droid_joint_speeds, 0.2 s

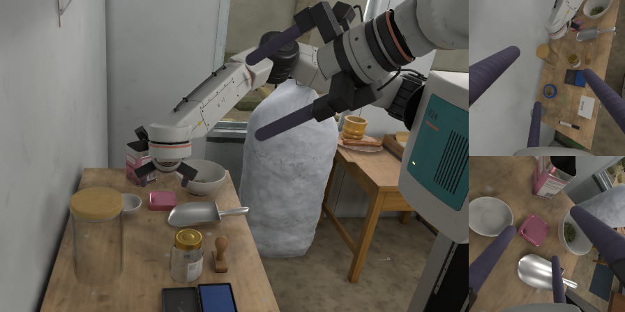R joints 102 18 58 72 34 129 3, 704 -258 115, 0 -72 -70, 0 -70 72, 103. L joints 153 64 56 117 105 59 -41, 581 163 455, 54 -55 -63, -84 -39 -38, 116. Torso joints 702. Camera 754 679 617, -22 -88 -42, -98 19 12

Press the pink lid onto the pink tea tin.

[-0.16, 0.09, 0.01, -0.01, -0.05, -0.16, 0.11, 0.11, 0.00, -0.01, 0.00, 0.00, 0.00, 0.00, 0.00, 0.00, 0.000]
